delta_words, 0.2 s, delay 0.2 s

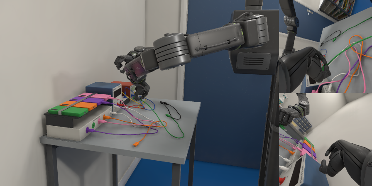R -106 225 1390, -47 77 -43, -38 -61 -69, 7, tips 15 26 90, 15 53 92, 6 36 62, -9 34 55, -18 33 50. L 0 317 1160, -32 90 29, -62 3 -79, 0, tips 15 -31 90, 16 -46 92, 5 -37 55, -8 -36 49, -18 -34 44. Base. Camera 1255, 0 24 97, 100 -1 0

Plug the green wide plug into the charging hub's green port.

R right 0 open 1t500500500i500501500m500500500r500500500l500500500 L left 79 down 56 near 73 ccw 14t500497499i500502499m500500500r500500501l500500500 B500500500
